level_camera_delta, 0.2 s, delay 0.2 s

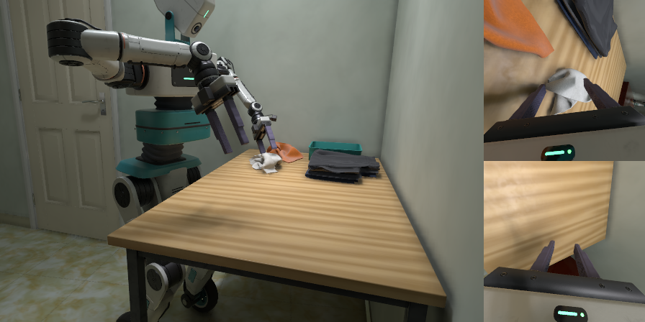R -15 142 819, 40 87 -30, 70 -50 -51, 50. L 134 289 1461, 26 72 -64, 26 -69 -67, 98. Base. Camera 1120, 0 22 98, 100 -2 0

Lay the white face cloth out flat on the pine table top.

L501493500500500500492 B500500500
